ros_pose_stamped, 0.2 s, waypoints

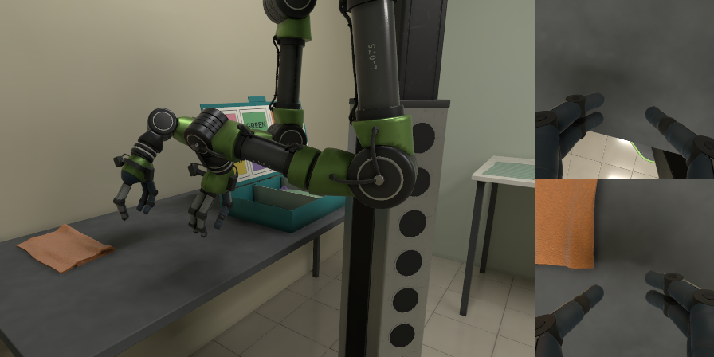R 508 -148 98, 18 -14 -97, -57 -82 1, 44, tips 0 -31 145, 12 30 146, -12 30 147. L 315 -2 98, 23 -7 -97, -65 -76 -10, 44, tips 0 31 145, 12 -30 146, -12 -30 146. Base. Camera 309 799 399, -16 -96 -23, -99 16 0
right_pose: {position: {x: 0.5075, y: -0.1481, z: 0.0980}, orientation: {x: 0.949, y: -0.294, z: 0.109, w: 0.041}}
right_gripper: {position: 0.0440}
right_thumb: {thumb_x: 0.0000, thumb_y: -0.0314, thumb_z: 0.1452}
right_index: {index_x: 0.0115, index_y: 0.0296, index_z: 0.1464}
right_middle: {middle_x: -0.0115, middle_y: 0.0299, middle_z: 0.1465}
left_pose: {position: {x: 0.3145, y: -0.0017, z: 0.0980}, orientation: {x: -0.930, y: 0.348, z: -0.121, w: 0.007}}
left_gripper: {position: 0.0438}
left_thumb: {thumb_x: 0.0000, thumb_y: 0.0309, thumb_z: 0.1453}
left_index: {index_x: 0.0115, index_y: -0.0299, index_z: 0.1465}
left_middle: {middle_x: -0.0115, middle_y: -0.0301, middle_z: 0.1464}
base: {forward: 0.0000, left: 0.0000, turn_left: 0.000}

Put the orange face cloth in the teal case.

right_pose: {position: {x: 0.5307, y: -0.1569, z: 0.0982}, orientation: {x: 0.950, y: -0.284, z: 0.122, w: 0.046}}
right_gripper: {position: 0.0450}
right_thumb: {thumb_x: 0.0000, thumb_y: -0.0318, thumb_z: 0.1451}
right_index: {index_x: 0.0115, index_y: 0.0297, index_z: 0.1464}
right_middle: {middle_x: -0.0115, middle_y: 0.0305, middle_z: 0.1461}
left_pose: {position: {x: 0.3147, y: -0.0018, z: 0.0984}, orientation: {x: -0.891, y: 0.418, z: -0.173, w: 0.027}}
left_gripper: {position: 0.0441}
left_thumb: {thumb_x: 0.0000, thumb_y: 0.0313, thumb_z: 0.1452}
left_index: {index_x: 0.0115, index_y: -0.0304, index_z: 0.1464}
left_middle: {middle_x: -0.0115, middle_y: -0.0303, middle_z: 0.1463}
base: {forward: 0.0002, left: 0.0002, turn_left: 0.000}
